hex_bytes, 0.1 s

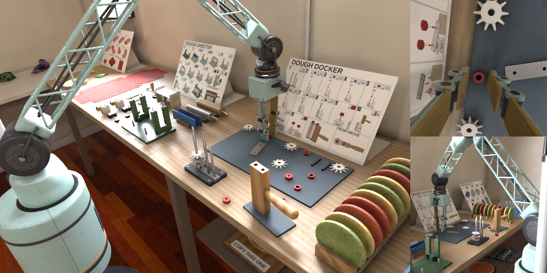R 174 637 1088, 0 100 0, -77 0 -63, 36. Camera 672, -6 50 87, 99 13 0

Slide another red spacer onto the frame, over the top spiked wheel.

8017FF808800800800EE4
